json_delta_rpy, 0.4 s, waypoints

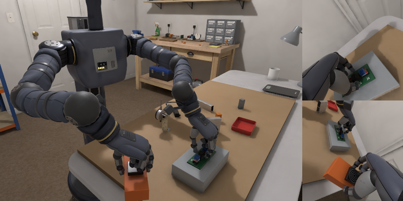R 689 -245 900, 0 1 -100, 54 84 0, 34, tips 17 14 124, 16 80 125, 6 45 62, -10 43 56, -22 41 51. L 716 16 835, 0 0 -100, -99 -13 1, 16, tips 15 -25 125, 15 -68 125, 6 -44 75, -10 -41 66, -22 -39 59. Base. Camera 1019 -478 1282, -69 60 -41, 65 76 1

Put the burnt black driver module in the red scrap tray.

{"right": {"position": {"x": -0.2, "y": 0.3, "z": 0.7}, "grip": 0.19, "thumb": {"thumb_x": 2.7, "thumb_y": 34.0, "thumb_z": -9.0}, "index": {"index_x": 3.6, "index_y": -34.9, "index_z": -10.0}, "middle": {"middle_x": 0.0, "middle_y": 0.0, "middle_z": -0.1}, "ring": {"ring_x": -0.2, "ring_y": -0.2, "ring_z": -0.1}, "little": {"little_x": 0.4, "little_y": 0.0, "little_z": 0.1}}, "left": {"position": {"x": -0.3, "y": 0.6, "z": 0.2}, "grip": 0.07, "thumb": {"thumb_x": 1.0, "thumb_y": -7.0, "thumb_z": 0.0}, "index": {"index_x": 0.0, "index_y": 4.0, "index_z": 0.0}, "middle": {"middle_x": -0.1, "middle_y": 0.0, "middle_z": -0.3}, "ring": {"ring_x": -0.1, "ring_y": 0.2, "ring_z": -0.8}, "little": {"little_x": 0.2, "little_y": 0.0, "little_z": 0.0}}}
